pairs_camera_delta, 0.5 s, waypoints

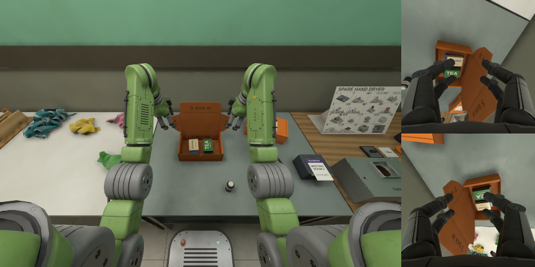R 148 -64 649, -14 43 89, -25 86 -45, 56, tips 18 -35 146, 18 37 147, -18 37 146, -18 -37 147. L -150 -64 650, 13 43 89, -25 -86 45, 50, tips 19 33 146, 18 -33 146, -18 -33 147, -18 33 146. Base. Head 0 50. Camera 702, 0 -65 -76

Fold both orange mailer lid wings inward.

R: position x=-7 y=-62 z=+41 rotation rx=-14.0 ry=-8.2 rz=-11.5 grip=-15 thumb thumb_x=+0 thumb_y=+9 thumb_z=-1 index index_x=+0 index_y=-12 index_z=-2 middle middle_x=+0 middle_y=-11 middle_z=-1 ring ring_x=+0 ring_y=+12 ring_z=-1 | L: position x=+9 y=-63 z=+41 rotation rx=-14.0 ry=+8.2 rz=+11.5 grip=-13 thumb thumb_x=+0 thumb_y=-7 thumb_z=-1 index index_x=+0 index_y=+11 index_z=-2 middle middle_x=+0 middle_y=+12 middle_z=-2 ring ring_x=+0 ring_y=-11 ring_z=-2 | base forward=+0 left=+0 turn_left=+0.0 | head pan=+0.1 tilt=+0.0
